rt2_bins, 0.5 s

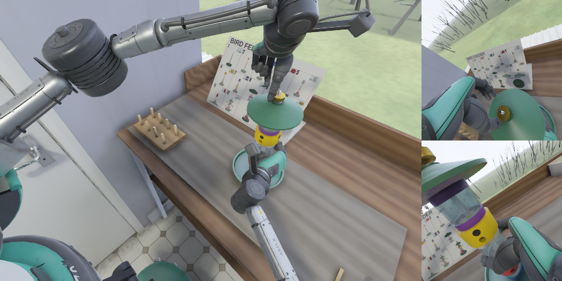R 592 2 1072, 58 72 -40, 78 -62 1, 42, tips 17 18 124, 25 73 125, 7 77 125, -11 43 56, -22 42 51. L 599 21 1265, -1 0 -100, -82 -57 1, 43, tips 12 -14 124, 24 -73 125, 6 -73 125, -10 -40 66, -21 -39 59. Base. Camera 200 -159 1538, 48 47 -74, 69 -73 -1

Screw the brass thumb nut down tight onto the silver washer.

0 128 128 129 128 128 128 184 128 128 128 128 128 128 128 128 128 128 128 128 128 128 128 142 115 128 128 128 128 174 130 124 127 128 128 128 128 128 128 128 128 128 128 128 128 128 128 128
